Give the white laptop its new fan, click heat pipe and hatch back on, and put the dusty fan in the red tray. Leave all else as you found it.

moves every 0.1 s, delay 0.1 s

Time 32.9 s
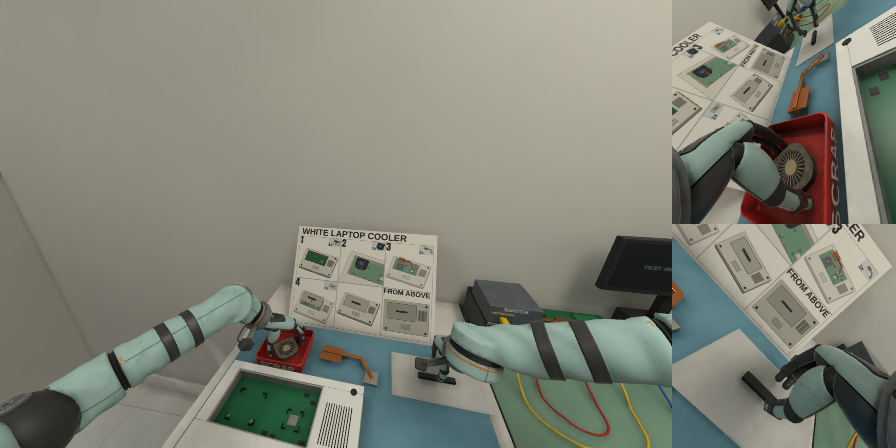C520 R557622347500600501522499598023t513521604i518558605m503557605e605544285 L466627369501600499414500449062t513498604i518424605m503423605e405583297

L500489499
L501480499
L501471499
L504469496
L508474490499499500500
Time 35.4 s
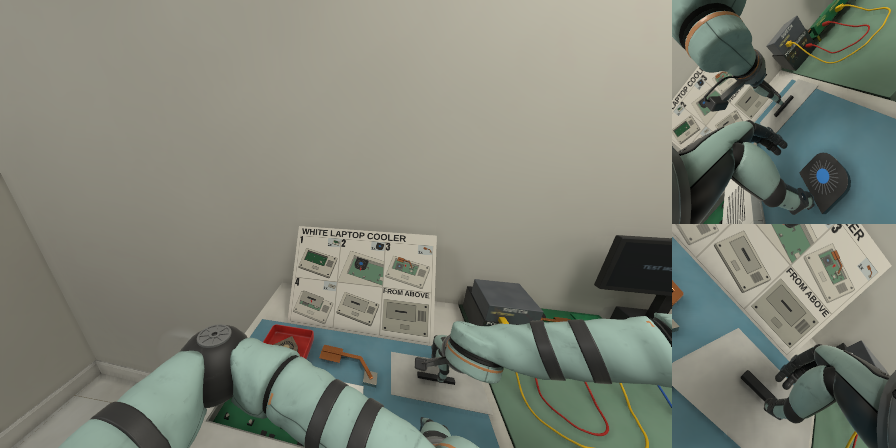C520 R557623348500600501522499598023t513521604i518558605m503557605e605544285 L535616300501600500476500403062t513498604i518424605m503423605e460567309

L503512494
hold
L498500499
hold
hold
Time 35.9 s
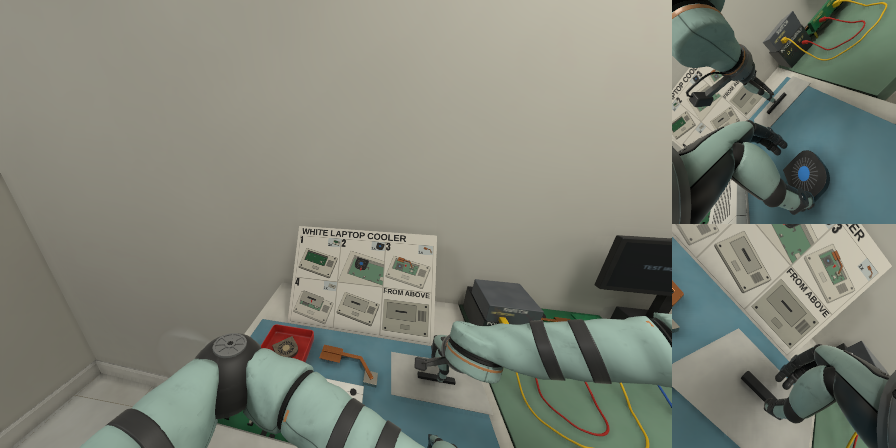C520 R557622348500600501522499598023t513521604i518558605m503557605e605544285 L537620298501600500478500403062t513498604i518424605m503423605e465569307

hold
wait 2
L498499499e498505500
Le497505500
L498498499
hold
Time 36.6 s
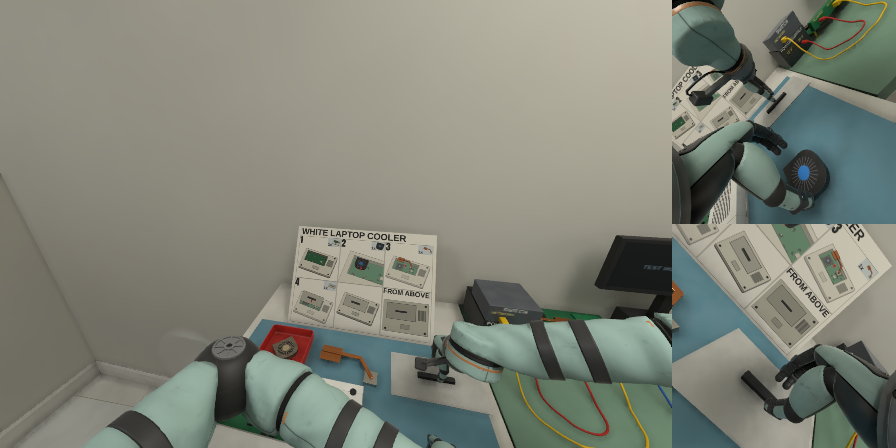C520 R557623348500600501522499598023t513521604i518558605m503557605e605544285 L536620298501600500478500403062t513498604i518424605m503423605e465570307

hold
L500504498t500502500i500497500m500497500
L500509498t500503500
L499509498500501500500
L499507498
L499506498500500500500
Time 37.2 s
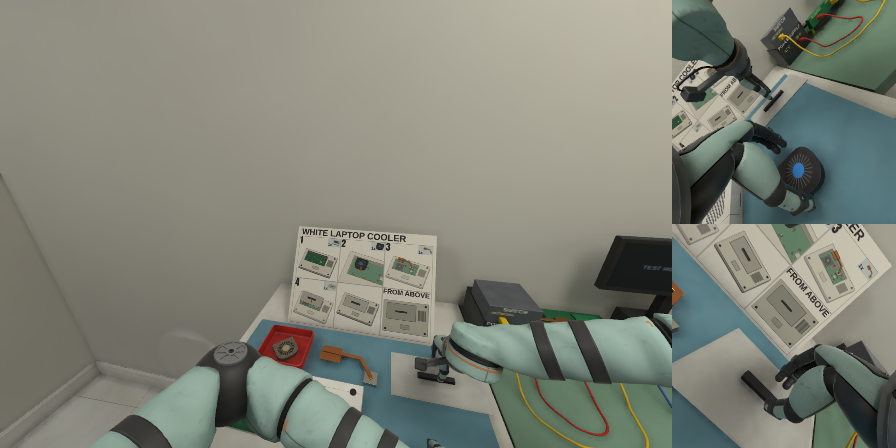C520 R557623348500600501522499598023t513521604i518558605m503557605e605544285 L536624298501600500477500403067t513500604i518421605m503421605e465573307

L499505499
L499503499
hold
hold
hold
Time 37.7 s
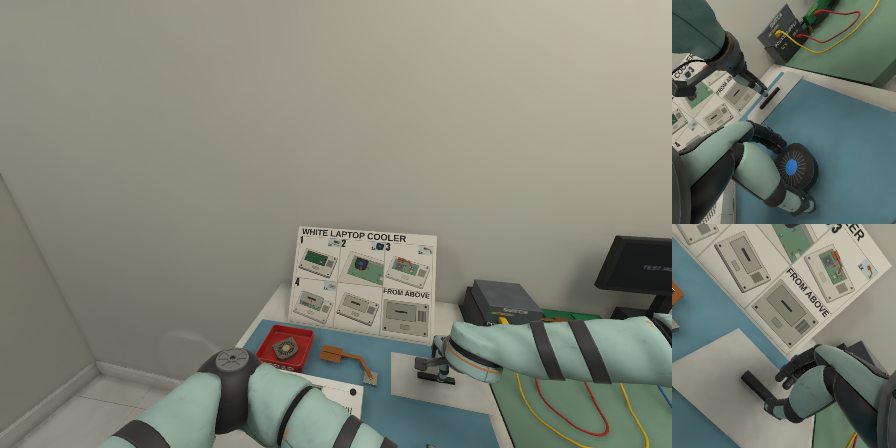C520 R557623348500600501522499598023t513521604i518558605m503557605e605544285 L537627298501600500477500403067t513501604i518421605m503421605e465575306

hold
Lt500494500i500505500m500505500
hold
Li500505500m500505500
Lt500495500i500505500m500505500
Lt500495500i500505500m500505500
Lt500495500i500505500m500505500
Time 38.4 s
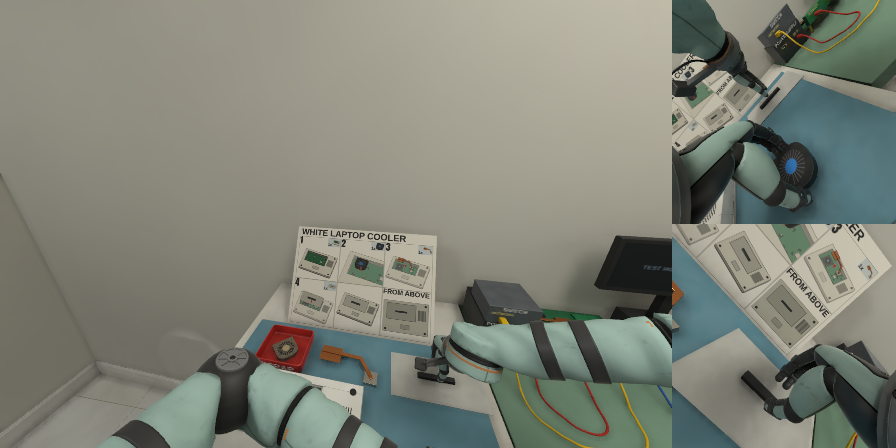C520 R557623348500600501522499598023t513521604i518558605m503557605e605544285 L537627298501600500477500403054t513494604i518428605m503427605e465575306

Li500503500m500501500
Lt500485499i500508499m500504499
Lt501476497i500514499m500507499
Lt501474496i500516498m500508498
Lt502473495i499517498m501510498
hold
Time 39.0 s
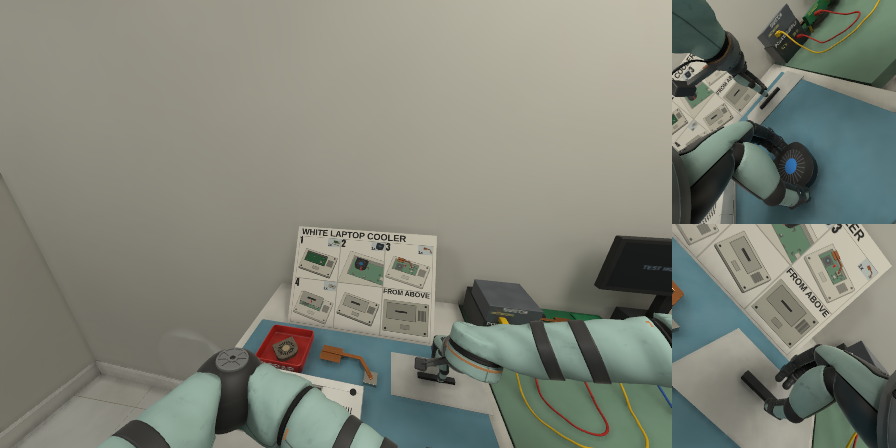C520 R557623348500600501522499598023t513521604i518558605m503557605e605544285 L537627298501600500477500403050t513492604i518429605m503429605e465575306

hold
Li500518498
hold
hold
L499494499
L500486499
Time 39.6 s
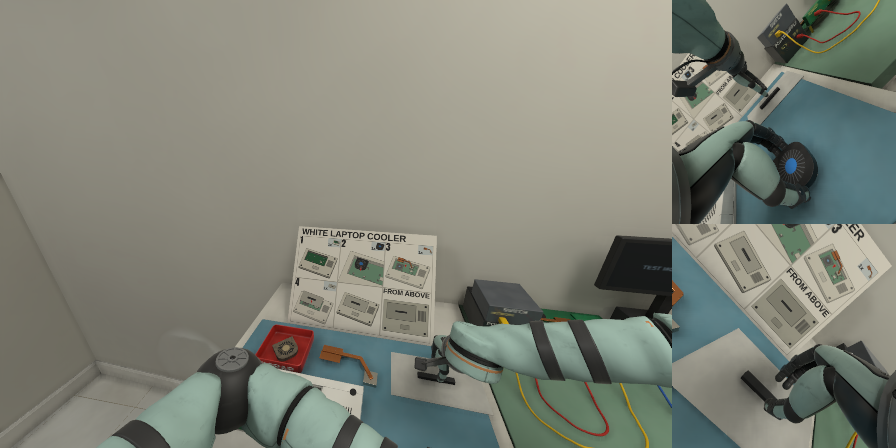C520 R557623348500600501522499598023t513521604i518558605m503557605e605544285 L537627298501600500477500403050t513492604i518429605m504429605e465575306

L498479500
L494473501
L489477503500503500500
L486486504500508500500e479503505
L481494507500512500500
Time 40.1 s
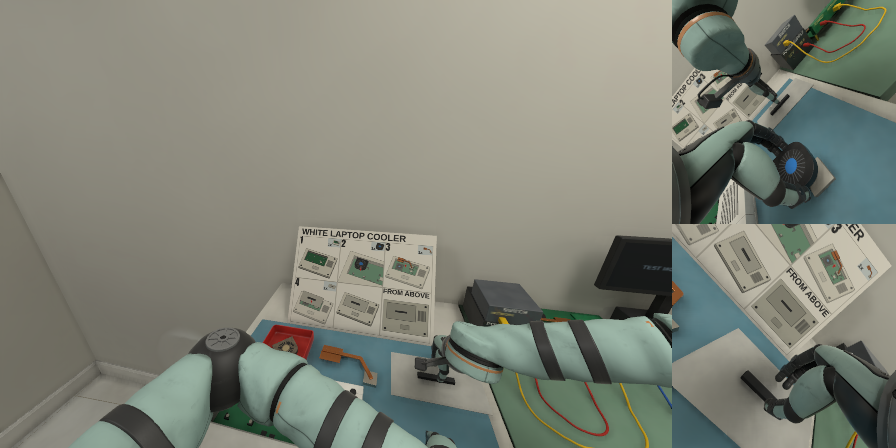C520 R557623348500600501522499598023t513521604i518558605m503557605e605544285 L534617299501600500475500403050t513492604i518429605m504429605e462567308

L473498511500515500500
L468498513500516500500
L468498512500517500500
L468499511500517500500
L467499512500517500500
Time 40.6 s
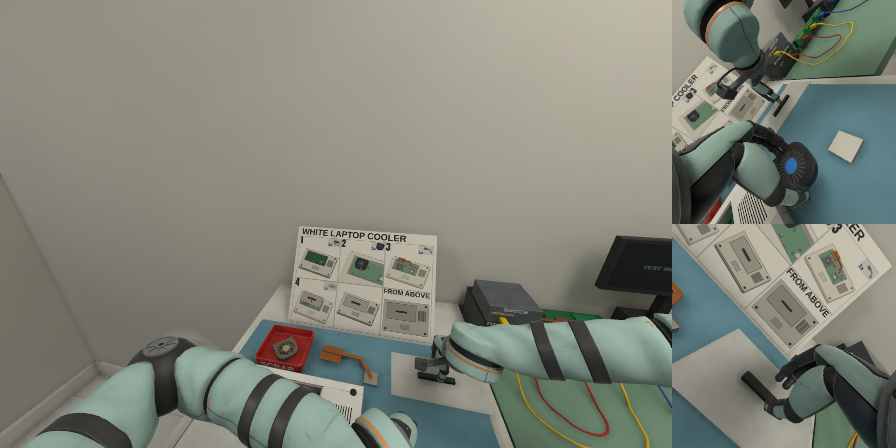C520 R557623348500600501522499598023t513521604i518558605m503557605e605544285 L520615305501600499449500414050t513492604i518429605m504429605e439574310

L467499513500517500500
L467499514500517501500
L467499515500517501500
L468499514500517500500t503474496m499510499
L469500513500517500500
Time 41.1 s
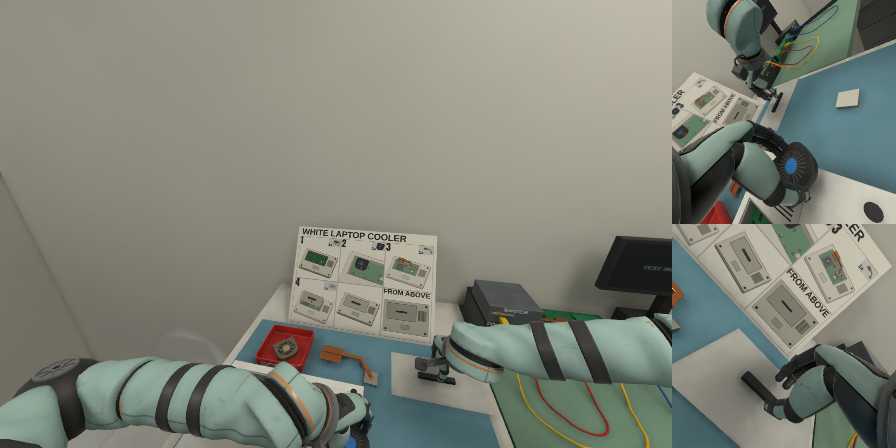C520 R557623348500600501522499598023t513521604i518558605m503557605e605544285 L502615313500600499423500436050t513492604i518429605m504429605e411576303

L469501513500518500500
L468500513500518500500
L467499514500517500500
L468499514500517500500
L468498514501517501500
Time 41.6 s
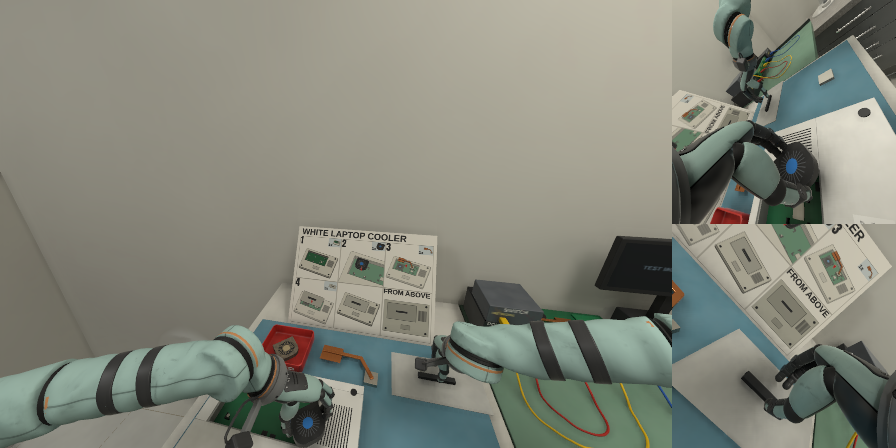C520 R557623348500600501522499598023t513521604i518558605m503557605e605544285 L484616321501600498406500465050t514493605i518430605m503430605e393572292

L468499514501518501500e488499489
L468499514500518500500e493504492
L468499513500517500500
L468499513500517501500t500473495i499517498m501509498
L471499512500517501500
